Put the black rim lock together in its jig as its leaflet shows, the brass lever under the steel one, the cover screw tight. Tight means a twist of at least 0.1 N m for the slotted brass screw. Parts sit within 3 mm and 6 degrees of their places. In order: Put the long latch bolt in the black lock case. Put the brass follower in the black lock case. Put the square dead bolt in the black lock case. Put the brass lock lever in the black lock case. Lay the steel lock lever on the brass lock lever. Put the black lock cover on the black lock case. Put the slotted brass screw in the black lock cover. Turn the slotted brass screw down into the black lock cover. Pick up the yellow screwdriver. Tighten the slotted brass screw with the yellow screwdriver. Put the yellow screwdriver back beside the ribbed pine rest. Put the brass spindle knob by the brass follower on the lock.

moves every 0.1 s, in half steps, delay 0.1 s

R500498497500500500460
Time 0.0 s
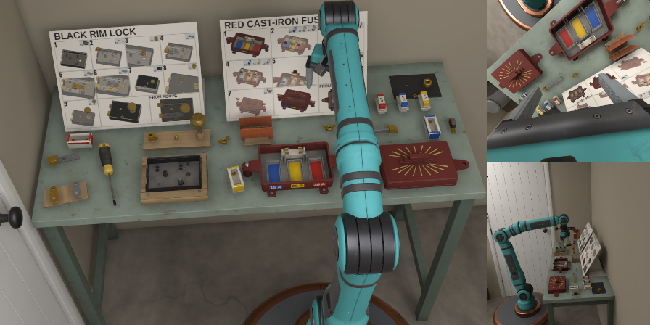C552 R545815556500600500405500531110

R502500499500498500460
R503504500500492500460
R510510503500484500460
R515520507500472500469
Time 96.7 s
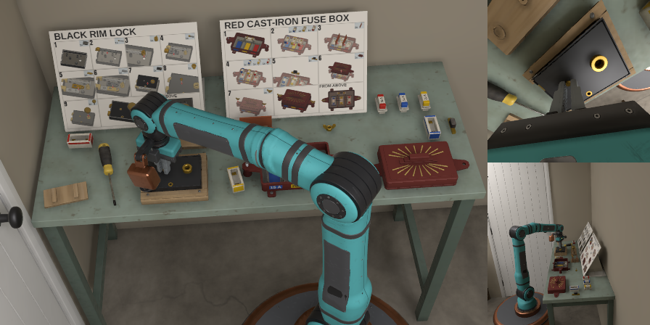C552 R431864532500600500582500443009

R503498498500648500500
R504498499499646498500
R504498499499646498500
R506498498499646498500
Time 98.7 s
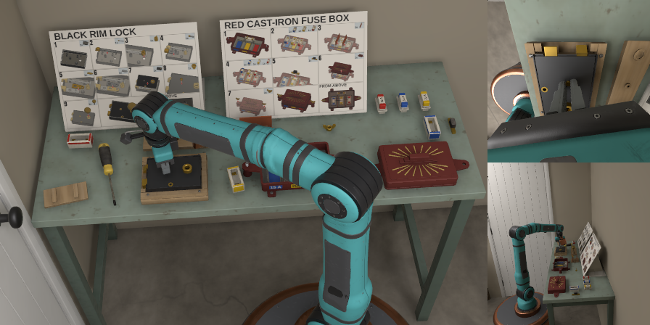C552 R432864533501600501482499598009

R498498494498606501500
R498498494498568501500
R499498496498536501500
hold
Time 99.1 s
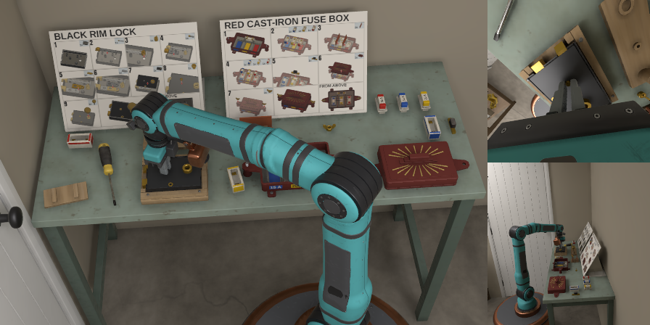C552 R432864532501600500537500593009

hold
hold
hold
R500498497500500500500
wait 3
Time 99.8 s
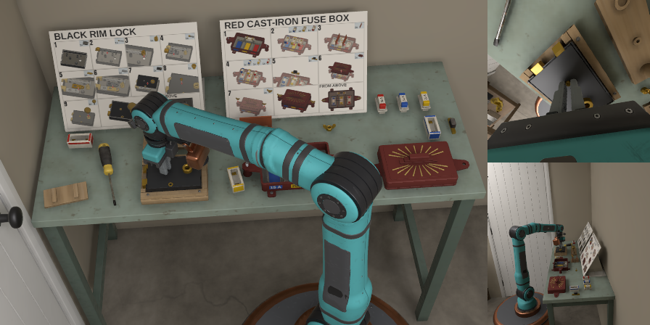C552 R432864532501600500539500592009

R500498497500500500500
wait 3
R500498497500468503510
R500498497500436503508
R500498497498400501500
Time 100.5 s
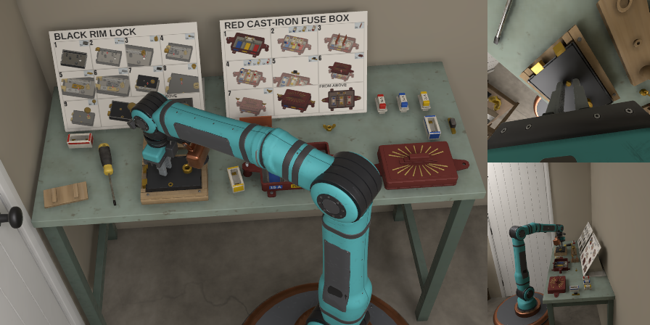C552 R432864532501600500533500595019

R502498499500376500500
R500498500500362500500
R500498500500356500500
R499498498500354500500
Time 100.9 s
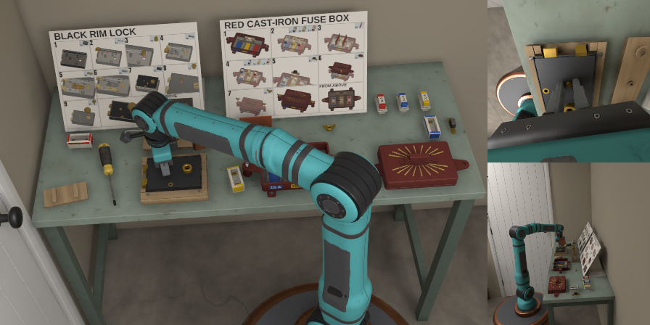C552 R432864532500600500468501595017

R500498497500354500500
R500496497500354503500
R502496499500354503500
R502496499500354503500
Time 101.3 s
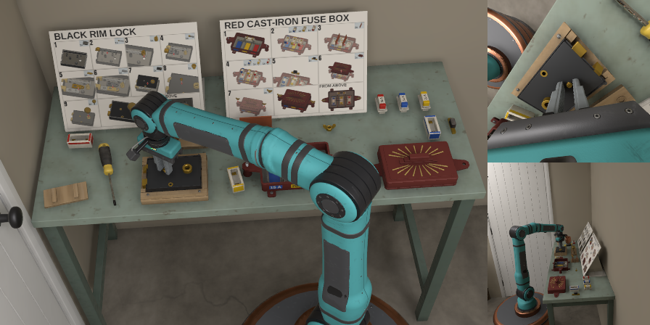C552 R432864533500600499406500533017

R499498498500354500500
R499498498500354500500
R500498497500354500500
R500498497501352502500
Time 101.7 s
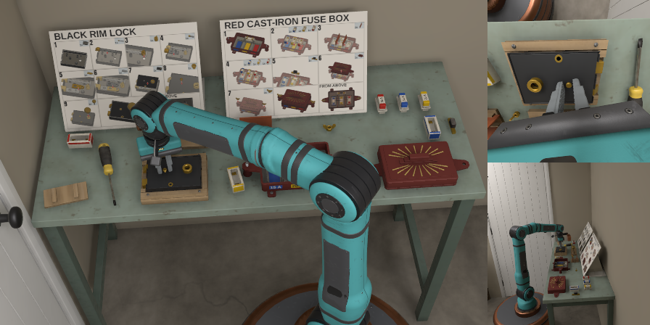C552 R431864533501600500406501465017

R500498497500352503500
R500498497498352501500
R500498497498354501500
R502496496500354500500
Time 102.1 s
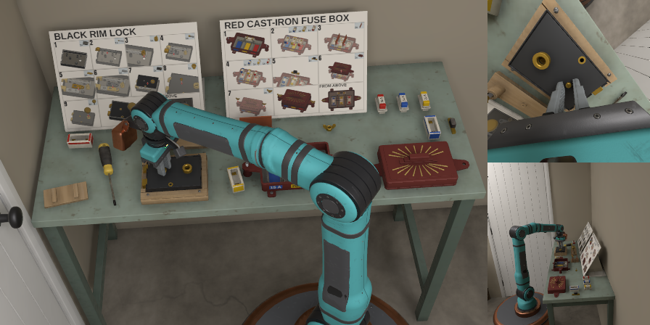C552 R431864532500600500471500404017

R502496496500354500500
R502496496500354500500
R500498497498354501500
R500498497498354501500
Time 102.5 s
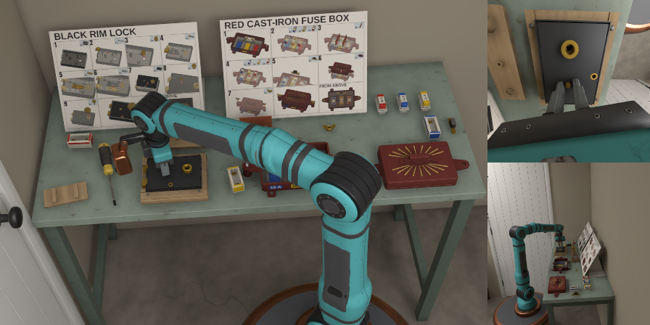C552 R431864532500600500539500408017

R502498496500354500500
R502498496500354500500
R502498496500352500500
R503498498500352500500
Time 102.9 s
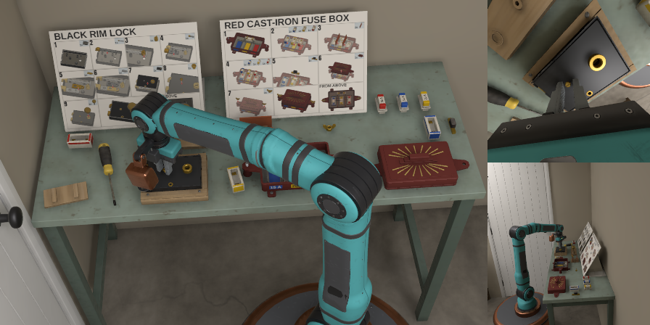C552 R431864532500600500597500474017

R503498498500354500500
R503496498500364500500
R502496499500378500500
R502496499500428500500
